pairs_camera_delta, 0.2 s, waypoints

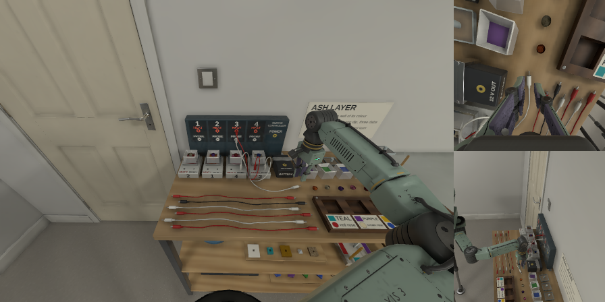R 308 100 650, 3 80 59, 24 57 -78, 18. Base. Camera 1343, 0 -81 -59

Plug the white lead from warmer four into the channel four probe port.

position x=+0 y=+4 z=+3 rotation rx=+0.2 ry=-0.1 rz=-0.3 | base forward=+0 left=+0 turn_left=+0.0
